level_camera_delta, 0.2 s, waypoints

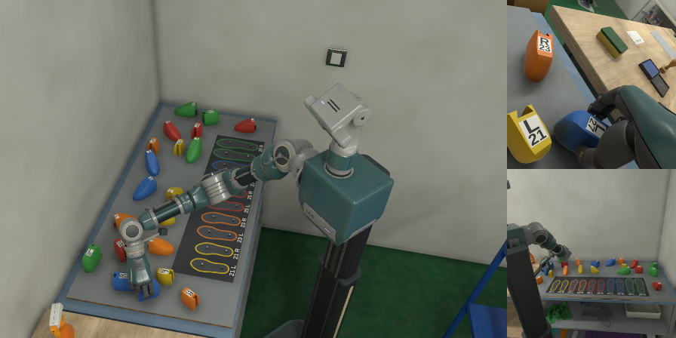R -266 1463 952, 0 100 0, 35 0 -94, 35, tips 15 22 124, 24 72 125, 6 72 125, -10 40 64, -21 39 57. Base. Camera 1519, 5 68 73, 100 -7 0

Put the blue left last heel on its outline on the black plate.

R500470500500500500485t503534488i498482495m499482494r500500498l501501497 B500500500
